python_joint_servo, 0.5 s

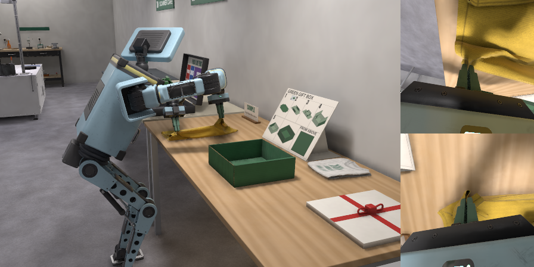R joints 133 19 -98 90 91 -98 -31, 543 -106 917, 8 -26 -96, -98 -19 -3, 3. L joints 103 9 -82 128 65 -77 30, 286 -115 868, 0 -52 -85, 100 5 -4, 3. Torso joints 341. Base. Camera -217 -2031 1404, 30 91 -27, 95 -32 -1
right.servo_j([2.325, 0.325, -1.711, 1.570, 1.595, -1.717, -0.539])
right.gripper.move(0.003)
left.servo_j([1.798, 0.158, -1.424, 2.238, 1.132, -1.341, 0.518])
left.gripper.move(0.003)
torso.move(0.341)
base.move(0.000, 0.000, 0.000)

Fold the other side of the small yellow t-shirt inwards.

right.servo_j([2.255, 0.161, -1.741, 1.458, 1.544, -1.706, -0.607])
right.gripper.move(0.002)
left.servo_j([1.778, 0.231, -1.430, 2.301, 1.122, -1.333, 0.507])
left.gripper.move(0.002)
